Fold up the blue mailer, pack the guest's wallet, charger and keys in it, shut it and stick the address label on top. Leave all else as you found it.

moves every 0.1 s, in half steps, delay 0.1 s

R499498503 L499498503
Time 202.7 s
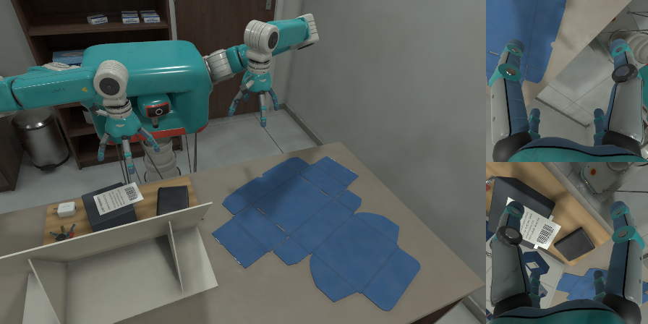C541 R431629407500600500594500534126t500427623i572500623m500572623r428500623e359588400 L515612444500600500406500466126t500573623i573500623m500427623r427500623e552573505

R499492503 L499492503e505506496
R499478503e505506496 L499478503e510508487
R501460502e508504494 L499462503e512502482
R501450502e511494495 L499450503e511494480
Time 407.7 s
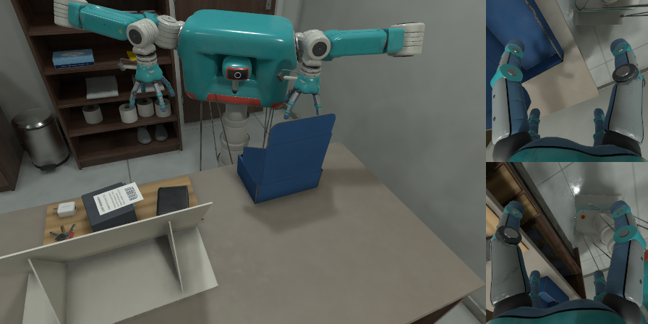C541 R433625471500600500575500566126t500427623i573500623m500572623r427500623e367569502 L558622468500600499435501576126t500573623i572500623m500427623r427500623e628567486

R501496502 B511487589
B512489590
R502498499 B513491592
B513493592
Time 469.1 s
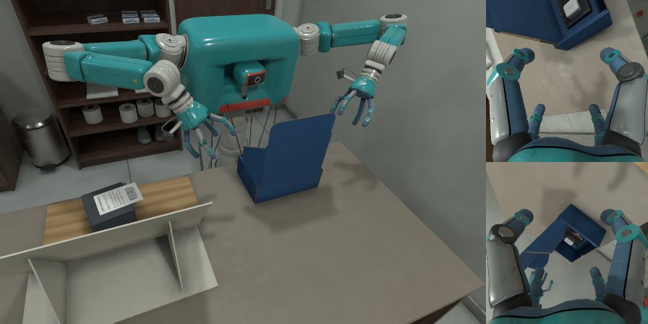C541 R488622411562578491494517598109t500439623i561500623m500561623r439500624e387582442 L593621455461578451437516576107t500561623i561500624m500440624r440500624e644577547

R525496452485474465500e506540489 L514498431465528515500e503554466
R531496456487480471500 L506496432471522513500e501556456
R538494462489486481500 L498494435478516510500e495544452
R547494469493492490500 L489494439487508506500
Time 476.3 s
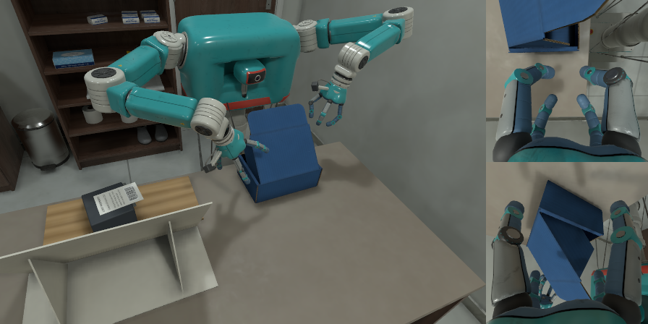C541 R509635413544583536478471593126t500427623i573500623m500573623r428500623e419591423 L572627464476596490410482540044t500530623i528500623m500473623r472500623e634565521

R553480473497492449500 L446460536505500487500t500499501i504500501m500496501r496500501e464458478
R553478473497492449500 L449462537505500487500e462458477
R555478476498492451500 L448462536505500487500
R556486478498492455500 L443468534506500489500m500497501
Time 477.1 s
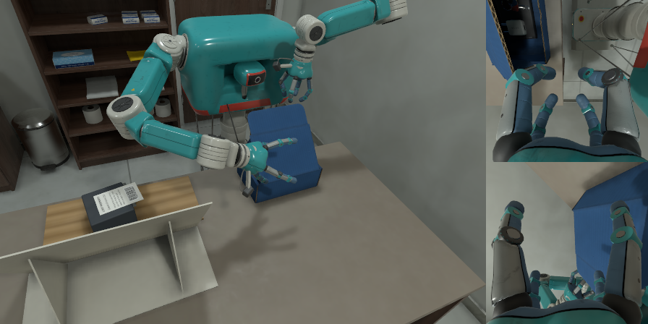C541 R534629405580544541457494590126t500427624i573500623m500573623r427500623e430611423 L546615476494600497408496538043t500529623i529500623m500472623r472500623e614549506

R549526529 L397516499504500494500e395490439
R537532525 L413522494505500496500e411504449
R523538518 L432526490506500499500e432516459
R510546513 L453530488507502501500
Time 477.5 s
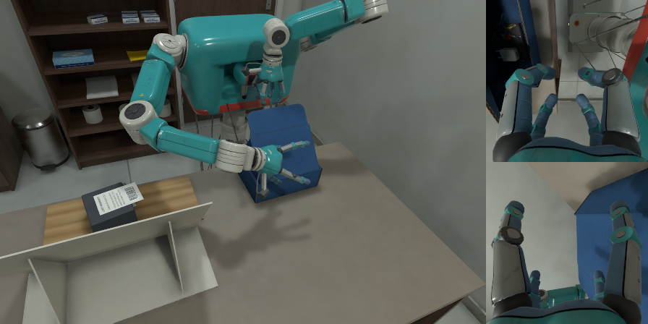C541 R544635410581543541457495590126t500427624i573500623m500573623r427500623e437615423 L525620476499600501408499538043t500529623i529500623m500472623r472500623e592546493

R502544510 L471530489508500503500
R499534507 L481522491506500504500
R498522505e499508503 L487512495
R498510505 L495504498
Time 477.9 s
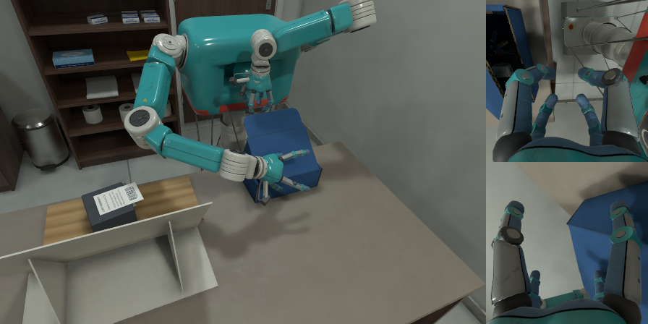C541 R545644412581542541457495590126t500427624i573500623m500573623r427500623e438620425 L517626473498600506408496538043t500529623i529500623m500472623r472500623e585552487

R499502503
hold
hold
L501504497
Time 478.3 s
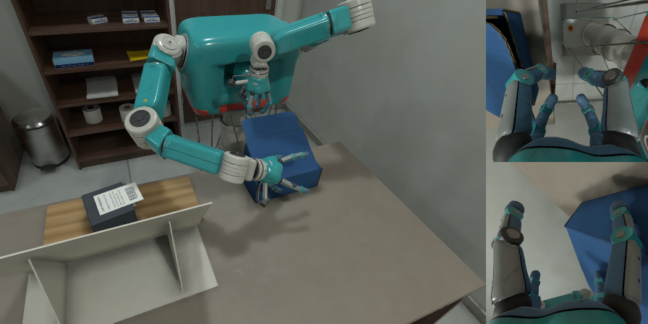C541 R545646412581543541457494590126t500427624i573500623m500573623r427500623e438620425 L517627473497600506408495538043t500529623i529500623m500472623r472500623e585552486

L502512490500498500500
L504520485
Rm500499500 L504524485500498500500
L504528489
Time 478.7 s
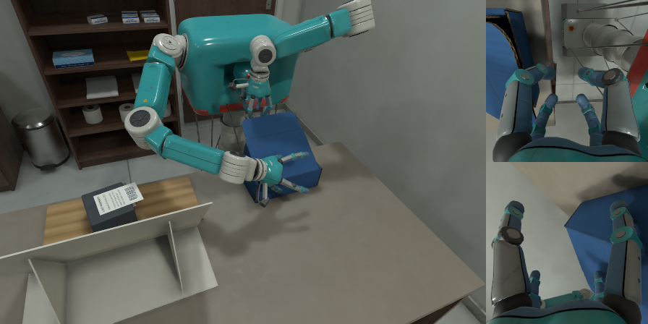C541 R545646412581543541457494590126t500427623i573500623m500573623r427500623e438620425 L517630471497600507407495538043t500529623i529500623m500472623r472500623e585554485

L502530495
L502534499
L500534500
R501496502503500501500 L502536495497500499500m500498500
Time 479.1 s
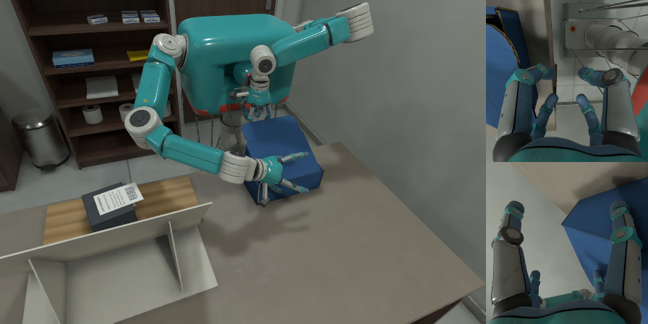C541 R545646412581543541457495590126t500427623i573500623m500571624r427500623e438620425 L518636469498600506407495537043t500529623i528500623m500473623r472500623e585558483

R503496501508502503500i499500500m500501500 L505538487495500498500
R504498500516504506500 L511536476492500497500m500497500
R504500500521506508500i498500500 L516530462487500495500e494506496
R502500506521506508500 L519524453484500494500i504500501m500495501e493500499
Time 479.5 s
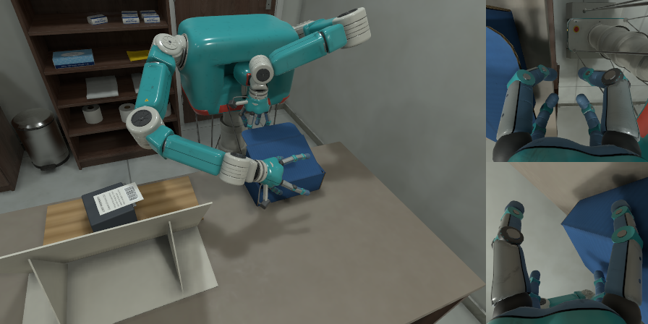C541 R546646410581543540459492591126t500427623i574500623m500573623r427500623e440620425 L518644468499600502407498537041t500529623i526500623m500474623r472500623e583561482

R501502506517506508500 L521518452481500491500i505500501
R501504508511504506500i495500502 L521512452474498490500i506500501
L520510455470498487500i506500501m500495501
Ri495500502 L517508458466500486500i506500501
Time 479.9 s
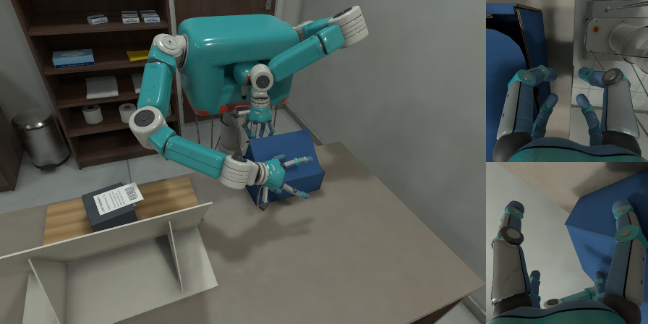C541 R546646409580541543462481590126t500427623i575500622m500574622r427500623e441619425 L522649459506599488407510536043t500529623i526500623m500472623r472500623e580560482

Rm500497501 L515508463466500486500i506500501
R500500511496498500500 L511504476471500489500m500497500
R499500513490496498500 L507502486479500492500m500498500
R496498517484494494500 L502498495
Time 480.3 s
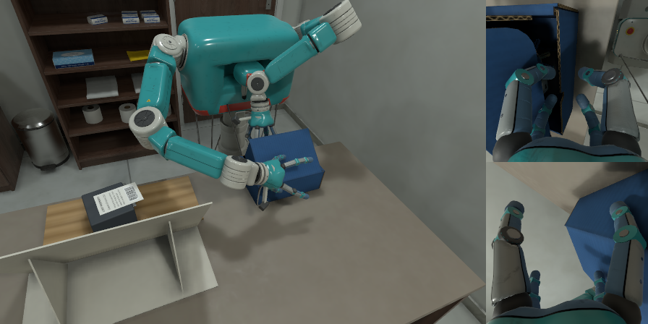C541 R546646410580542543462481590126t500427623i572500623m500573623r427500623e441620425 L526651451515593466409527532046t500529623i529500623m500470624r472500623e573557482

R495500518482492493500 L499498503i503500500m500499500
R493502518481492491500 L498496505
R493502518479492492500 L499496507m500500499
R492502517482492493500m500504499e485500500 L498496505
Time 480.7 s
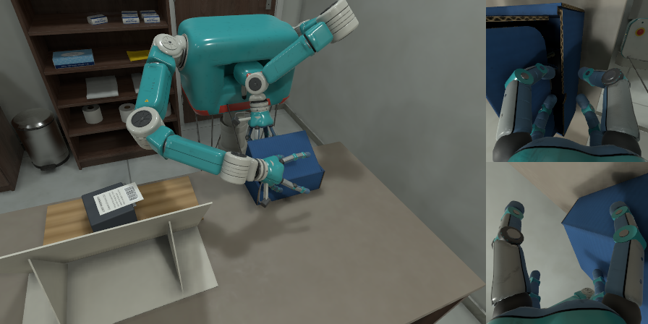C541 R545645412580542542457493590126t500427624i572500623m500569624r427500623e439620425 L526652451516591461410529531046t500529623i530500623m500470623r472500623e571556482

R493504514485492496500m500506498 L497496503i503500500
R495504509490494498500m500508498 L498494501m500500501
Rm500510497 Li503500501
Rm500512496
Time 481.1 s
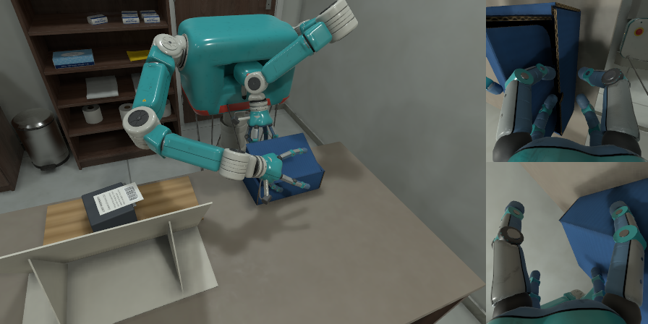C541 R545645414580543541453503588125t500427624i572500623m500566626r427500623e437620425 L525652452516591462410529531044t500529623i529500623m500471622r472500623e571556482

Rm500513494
Ri499500501m500514493 L502492499
R498506505492498497500m500516492 L502478510500500500500
R499506503488498497500m500517492 L503460516504502500500
